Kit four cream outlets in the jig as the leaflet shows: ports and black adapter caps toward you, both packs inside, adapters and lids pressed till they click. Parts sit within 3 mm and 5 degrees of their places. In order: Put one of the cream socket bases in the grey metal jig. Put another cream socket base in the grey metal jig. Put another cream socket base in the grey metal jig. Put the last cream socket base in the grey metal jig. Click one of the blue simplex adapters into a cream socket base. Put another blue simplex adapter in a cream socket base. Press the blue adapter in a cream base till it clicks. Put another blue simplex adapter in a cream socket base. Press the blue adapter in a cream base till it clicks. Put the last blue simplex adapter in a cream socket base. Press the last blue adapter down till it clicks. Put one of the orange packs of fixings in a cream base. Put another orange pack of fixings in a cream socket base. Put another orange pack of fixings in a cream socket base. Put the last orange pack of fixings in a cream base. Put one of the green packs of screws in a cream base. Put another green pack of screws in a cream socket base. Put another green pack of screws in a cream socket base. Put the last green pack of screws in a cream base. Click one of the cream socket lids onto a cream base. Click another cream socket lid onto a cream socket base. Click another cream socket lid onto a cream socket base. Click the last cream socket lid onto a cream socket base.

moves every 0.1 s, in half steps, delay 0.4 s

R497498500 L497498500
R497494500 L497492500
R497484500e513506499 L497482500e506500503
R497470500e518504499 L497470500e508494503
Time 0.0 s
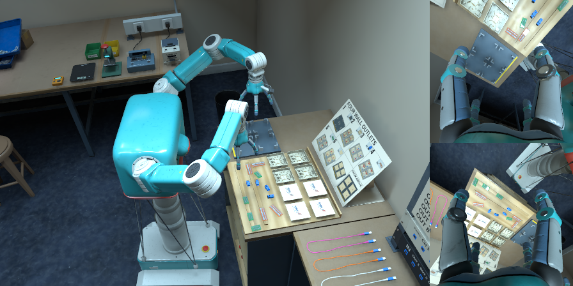C544 R504753499499600500501500600126t500427623i572500623m500572623r428500623e475714434 L528755580500600500499500400126t500573623i573500623m500427623r427500623e485714637

R499460501e517494501 L500460500e507484502
R497450500e515486505 L497450500e507476499
R497446500e513478505 L497448500e504470499
R497450500e510474505 L497450500e504468499
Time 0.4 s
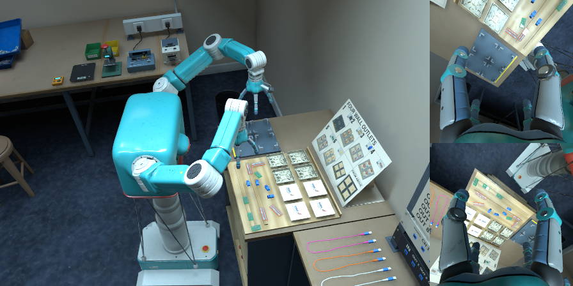C544 R504751499499600500501500600126t500427623i572500623m500572623r428500623e476714434 L527753580500600500499500400126t500573623i573500623m500427623r427500623e485714637

R497456500e508474503 L497456500e503468500
R500458500e507472502 L500456500e503468500
R500454500e506470503 L500454500e503466500
R497454500e506470503 L497454500e503466500
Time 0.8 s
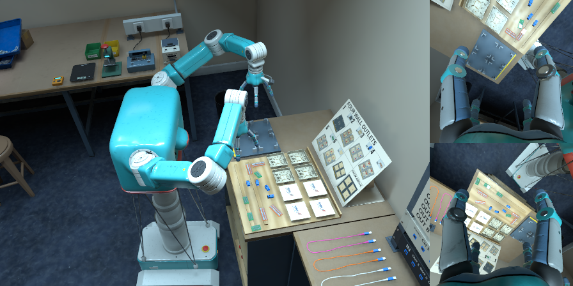C544 R504741499499600500501500600126t500427623i572500623m500572623r428500623e479711434 L528742580500600500499500400126t500573623i573500623m500427623r427500623e487709637

R496458501e506472503 L497458500e503468500
R497460500e506472503 L497460500e503468500
R500458500e506472503 L499458499e503466500
R499456501e507472505 L497456500e503466500
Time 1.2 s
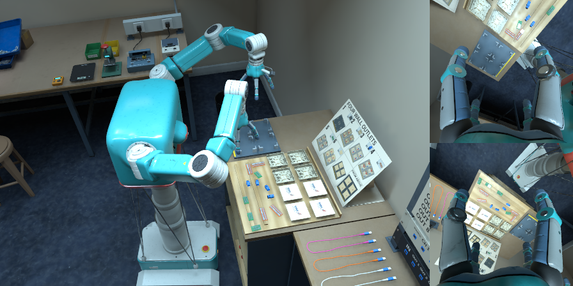C544 R504730499499600500501500600126t500427623i572500623m500572623r428500623e481703435 L528732580500600500500500400126t500573623i573500623m500427623r427500623e487700636

R497458500e507474505 L497456500e503468500
R497460500e508476503 L497460500e504472499
R497466500e507480502 L497466500e506474503
R497478500e508488500 L497476500e506482503
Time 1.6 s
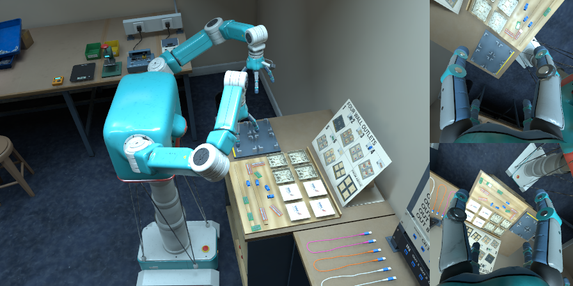C544 R504721499499600500501500600126t500427623i572500623m500572623r428500623e483697436 L528723580500600500499500400126t500573623i573500623m500427623r427500623e488692636

R497490500e507500502 Le504498502
Re503504503
hold
hold
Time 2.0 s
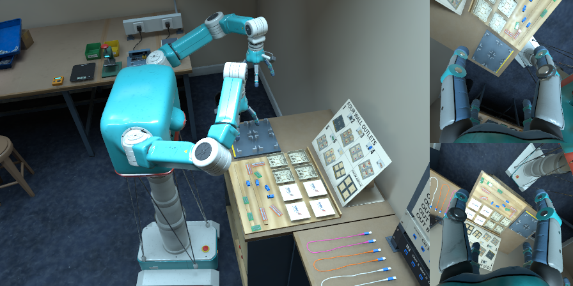C544 R504715499499600500501500600126t500427623i572500623m500572623r428500623e484692436 L528716580500600500499500400126t500573623i573500623m500427623r427500623e489687636

hold
B500500499
B498500495
B494500486
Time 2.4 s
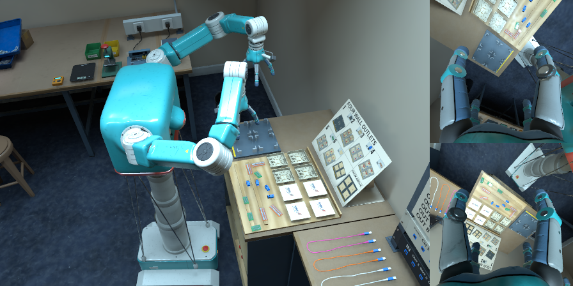C544 R504715499499600500501500600126t500427623i572500623m500572623r428500623e485693437 L528716580500600500500500400126t500573623i573500623m500427623r427500623e489687636

B491500475
L493494498 B488499465
R496496498 B484498457
R499498499 B481498447
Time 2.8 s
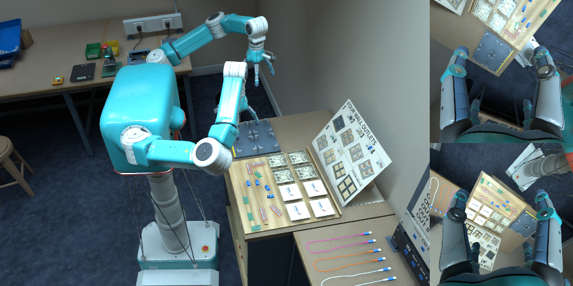C544 R504715498499600500501500600126t500427623i572500623m500572623r428500623e484693436 L528716579500600500499500400126t500573623i573500623m500427623r427500623e489687636

L499498499 B478497435
R496496498500502500500 B476496426
B474495414
L499496499 B472494403
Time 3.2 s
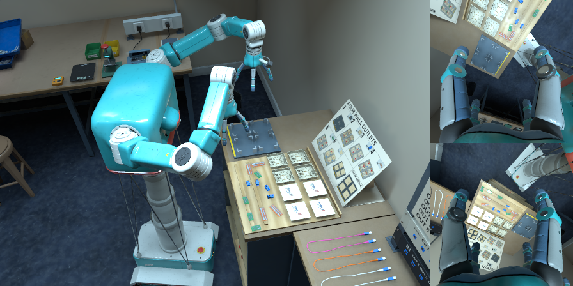C544 R491714490499600500513500599126t500427623i572500623m500572623r428500623e463693430 L524716568500600500488500401126t500573623i573500623m500427623r427500623e492687628

R497498500 B472492397
B472490395
R500498500 L499498501 B472489393
L499498501 B472487392
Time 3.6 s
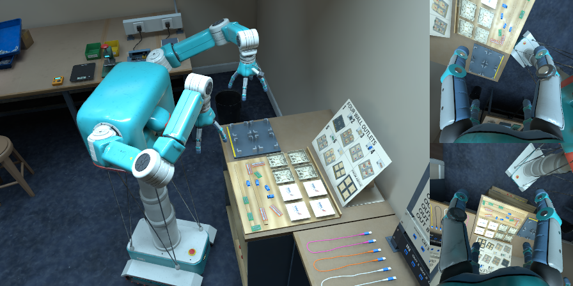C544 R469714480499600500530500595126t500427623i572500623m500572623r428500623e432693426 L515716551500600500471500404126t500573623i573500623m500427623r427500623e495687615

L497498500500502500500 B472485394
B473482398
R500498500 B474481400
L501498501 B476479405
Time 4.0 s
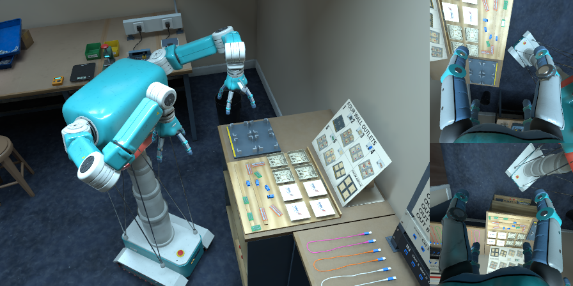C544 R444714472499600500549500587126t500427623i572500623m500572623r428500623e402693426 L504716531500600500451500413126t500573623i573500623m500427623r427500623e497687602

B478477411
B480475418
B482473426
B485472433
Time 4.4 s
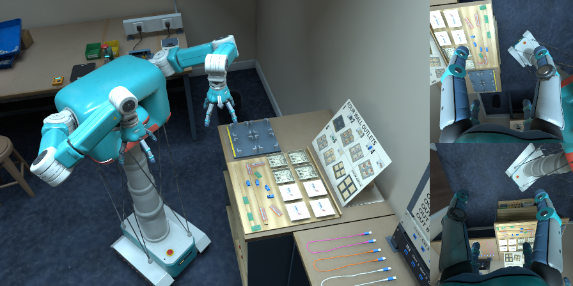C544 R417714468499600500567500574126t500427623i572500623m500572623r428500623e365693433 L488716514500600500433500426126t500573623i573500623m500427623r427500623e497687583

R501498501 B489470442
L501498501 B492469451
B495467469
R501498499 L501498501500498500500 B500466484
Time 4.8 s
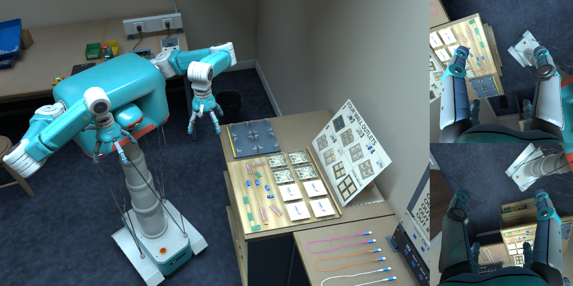C544 R397714470499600500578500562126t500427623i572500623m500572623r428500623e337693445 L475716503500600500422500438126t500573623i573500623m500427623r427500623e494687568

R503496503 B510465490
R500498497500498500500 B521464503
R506502492 B530465504
B539465497
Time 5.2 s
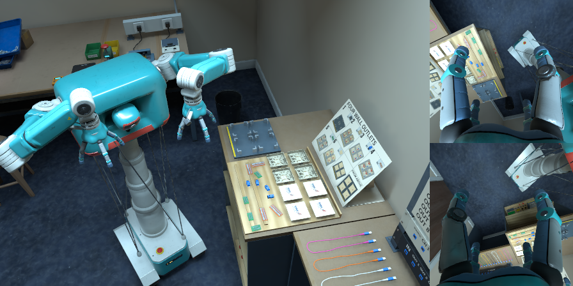C544 R388715469499600501584500555126t500427623i572500623m500572623r428500623e327693450 L469716494500600500416500445126t500573623i573500623m500427623r427500623e494687559

B548465492
B555465489
B559465487
B563464484
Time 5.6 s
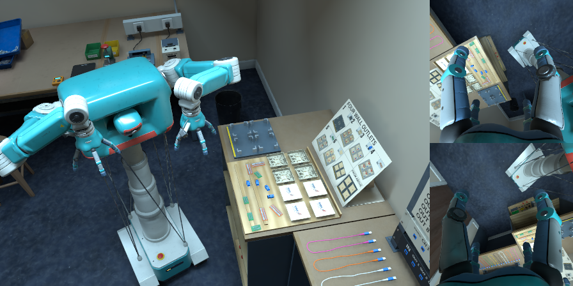C544 R388714455499600501588500548126t500427623i572500623m500572623r428500623e324693442 L470716474500600500412500452126t500573623i573500623m500427623r427500623e500687535

B564464483
B564464485
B561463487
B557463489
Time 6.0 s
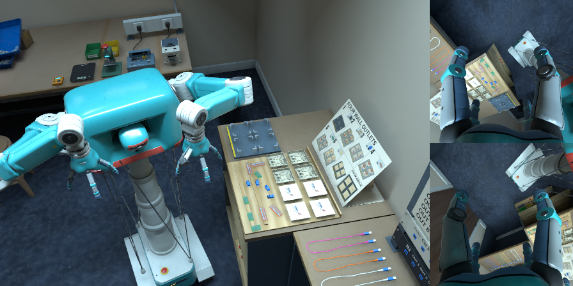C544 R390714431499600501592500539126t500427623i572500623m500572623r428500623e325693424 L474716441500600500408500461126t500573623i573500623m500427623r427500623e510687498

R498496504 B550462493
B542462498
B533461504
B522461510
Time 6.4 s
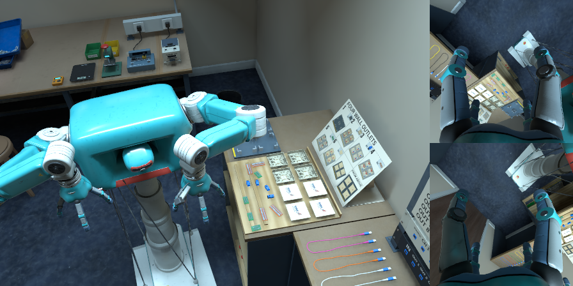C544 R390715408499600501595500530126t500427623i572500623m500572623r428500623e324693410 L474716410500600500405500470126t500573623i573500623m500427623r427500623e515687469

B511460515
L500494508 B502460522
B500459531
L505496506 B501461528
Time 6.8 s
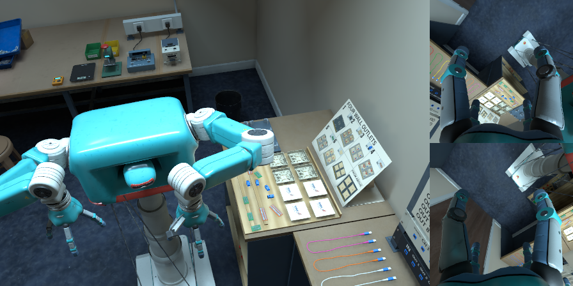C544 R388715390499600501597500523126t500427623i572500623m500572623r428500623e323693395 L473716386500600500403500477126t500573623i573500623m500427623r427500623e518687437

B504462537
R499500493 B507462556
L503498503 B510464574
R507496507 B512466583
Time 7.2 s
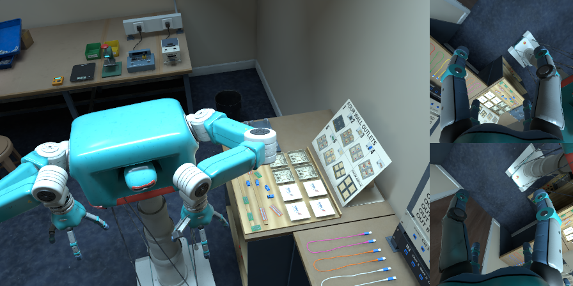C544 R392714389499600500597500526126t500427623i572500623m500572623r428500623e326693390 L477716388500600499403500474126t500573623i573500623m500427623r427500623e520687438

B514469590
B515471598
L500498500 B517474605
B517477606
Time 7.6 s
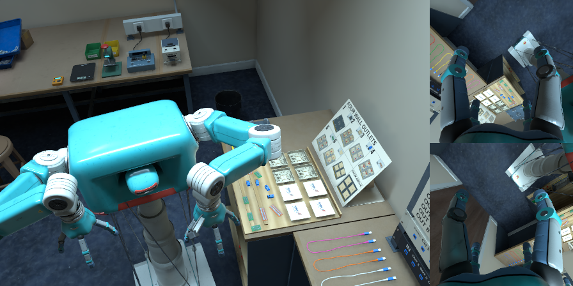C544 R405714381499600501593500537126t500427623i572500623m500572623r428500623e340693376 L489716391500600499407500463126t500573623i573500623m500427623r427500623e526687447

R503496503 B518481606
B518485604
R500498500 L500498500 B518488603
B518491600
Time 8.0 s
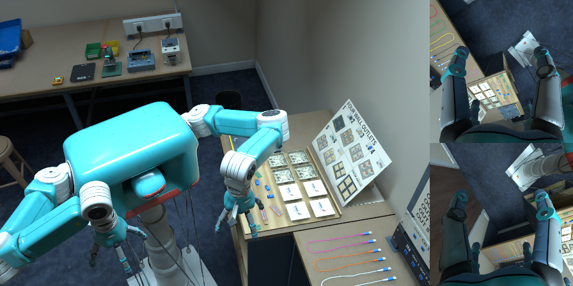C544 R425714375499600501584500554126t500427623i572500623m500572623r428500623e359693360 L506716400500600500416500446126t500573623i573500623m500427623r427500623e532687460

B517495594
B516498583
B515501568
R497498500 B513503553
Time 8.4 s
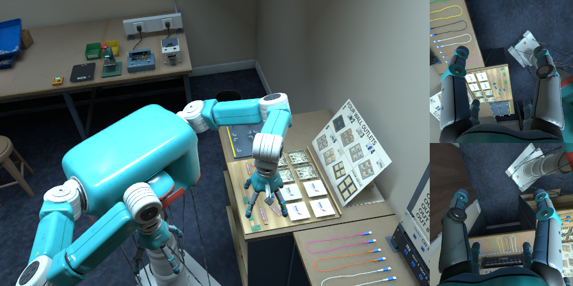C544 R452714373499600500569500572126t500427623i572500623m500572623r428500623e391693343 L525716417500600500431500428126t500573623i573500623m500427623r427500623e536687481

B511506540
L499498499 B508507525
B505509512
R492496500 L493496498
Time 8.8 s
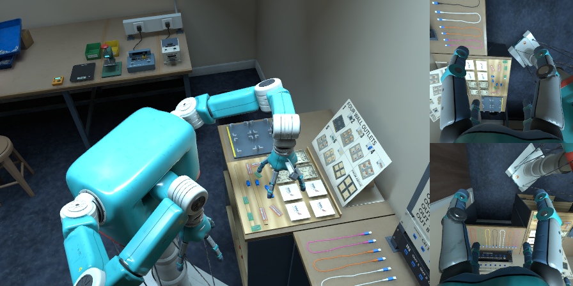C544 R478714378499600500551500586126t500427623i572500623m500572623r428500623e429693334 L538716437500600500450500414126t500573623i573500623m500427623r427500623e533687505

hold
hold
hold
hold
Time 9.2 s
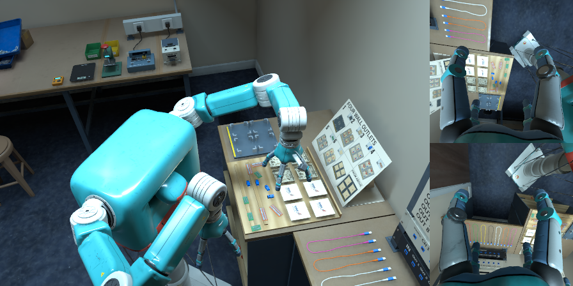C544 R484715379499600500546500589126t500427623i572500623m500572623r428500623e438693333 L542716441500600500454500411126t500573623i573500623m500427623r427500623e532687509

hold
hold
hold
hold
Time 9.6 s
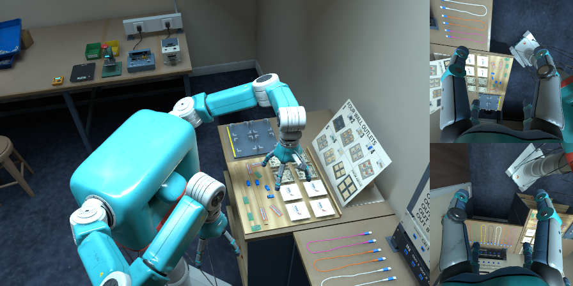C544 R484714379499600500546500589126t500427623i572500623m500572623r428500623e438693333 L542716441500600500454500411126t500573623i573500623m500427623r427500623e533687508

hold
L503520521500498500500t500493500i493500500m500507500r507500500e501498528 B500500500
L506542546500494500500t500488500i488500500m500512500r512500500e506504557
L513558564500490500500t500489500i489500500m500511500r511500500e509520573
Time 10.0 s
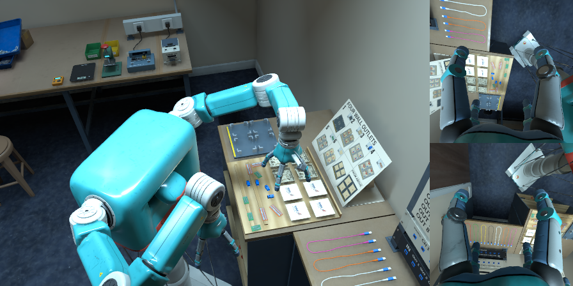C544 R483714379499600500546500589126t500427623i572500623m500572623r428500623e437693333 L541716441500600500454500411126t500573623i573500623m500427623r427500623e533687508

L512568573500488500500t500491500i489500500m500511500r511500500
L513572574500486500500t500494500i490500500m500510500r510500500
L513574574500486500500t500495500i496500500m500504500r504500500
L515576576500486500500t500495500i496500500m500504500r504500500
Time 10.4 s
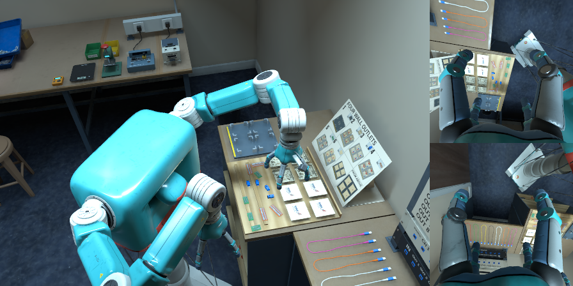C544 R484714379499600500546500589126t500427623i572500623m500572623r428500623e438693333 L543723447500600500457500410114t500564623i564500624m500436624r436500624e534687514

L515574576500486500500t500501500i494500500m500506500r506500500
L513574574500486500500t500490501i476500498m500524498r524500498
L513574574500486500500t500498500i499500500m500501500r501500500
L515574573500486500500t500499499
